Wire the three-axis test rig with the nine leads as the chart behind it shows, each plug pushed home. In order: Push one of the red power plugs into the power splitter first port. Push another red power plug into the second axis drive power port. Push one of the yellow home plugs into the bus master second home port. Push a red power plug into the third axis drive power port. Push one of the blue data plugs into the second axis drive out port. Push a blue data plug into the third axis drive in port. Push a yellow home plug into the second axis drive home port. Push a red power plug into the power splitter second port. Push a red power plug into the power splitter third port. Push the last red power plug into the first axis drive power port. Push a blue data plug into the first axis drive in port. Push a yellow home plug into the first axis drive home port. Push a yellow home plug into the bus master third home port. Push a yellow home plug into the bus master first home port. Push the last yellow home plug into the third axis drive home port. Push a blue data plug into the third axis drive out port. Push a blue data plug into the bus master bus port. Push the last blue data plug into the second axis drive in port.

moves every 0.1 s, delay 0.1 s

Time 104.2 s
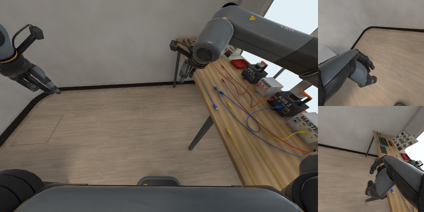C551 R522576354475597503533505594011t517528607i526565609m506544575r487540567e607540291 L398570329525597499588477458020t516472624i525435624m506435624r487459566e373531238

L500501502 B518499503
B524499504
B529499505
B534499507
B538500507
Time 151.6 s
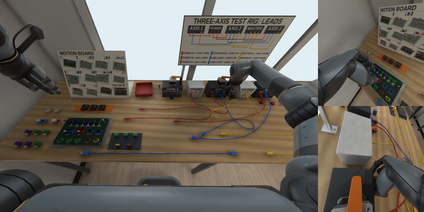C551 R611632382473592529580538453000t511540606i525554609m506545564r486542557e604563293 L398569329525597499588477458020t516472624i525435624m506435624r487459566e373531238

R498502508
R499502509 L499502503
R499501509
R500499508
R499498508 L501501504
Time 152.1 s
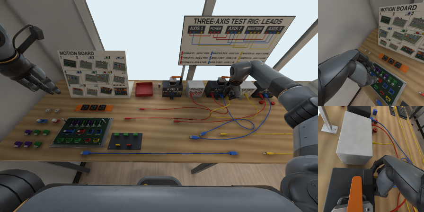C551 R612632382473592529580538453000t510540605i525554609m506545564r486542557e605563293 L398570329525597499588477458020t516472624i525435624m506435624r487459566e373531238

R498497509
R497497509
R496498509
R495499509
R495500509
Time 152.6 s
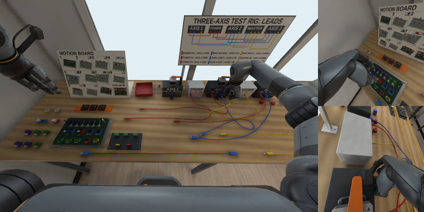C551 R611632382473592529580538453000t510540606i525554609m506545564r486542557e604563293 L398570329525597499588477458020t516472624i525435624m506435624r487459566e373531238

R496500508
R497500508
R498500508
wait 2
R498500506t508511494i499485490
R499500504t503504498i500495497
